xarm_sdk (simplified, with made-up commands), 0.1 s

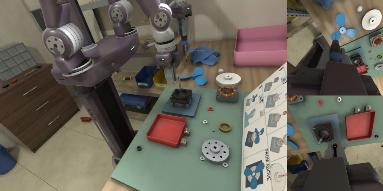R 385 -70 181, 0 1 -100, -1 -100 -1, 14. L 352 243 256, 0 -1 -100, 77 -63 0, 29. Base. Camera 584 -545 497, -49 66 -57, 87 43 -24
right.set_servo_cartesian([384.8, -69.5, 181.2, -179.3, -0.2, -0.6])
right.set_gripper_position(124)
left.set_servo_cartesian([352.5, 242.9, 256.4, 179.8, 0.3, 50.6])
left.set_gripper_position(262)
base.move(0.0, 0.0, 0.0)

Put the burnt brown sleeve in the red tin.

right.set_servo_cartesian([374.2, -110.8, 150.6, -179.7, -0.4, -0.7])
right.set_gripper_position(2)
left.set_servo_cartesian([352.5, 242.7, 256.6, 179.8, 0.2, 50.6])
left.set_gripper_position(4)
base.move(0.0, 0.2, 0.0)
